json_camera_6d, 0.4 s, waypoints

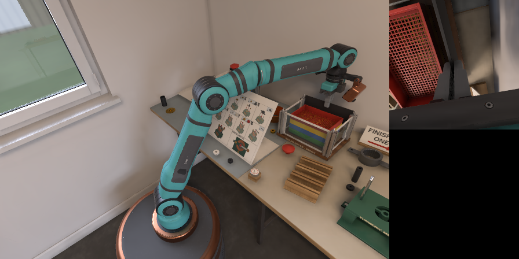R 615 -118 984, 15 78 61, 80 -46 39, 4. Base. Camera 754, -15 -78 -60
{"arm": {"position": [0.615, -0.118, 0.984], "rotation": [-0.580, -0.428, 0.693, 0.801, -0.456, 0.388], "gripper": 0.004}, "base": [0.000, 0.000, 0.000]}

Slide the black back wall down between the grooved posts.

{"arm": {"position": [0.617, -0.104, 0.995], "rotation": [-0.580, -0.427, 0.694, 0.801, -0.456, 0.388], "gripper": 0.004}, "base": [0.000, 0.000, 0.000]}
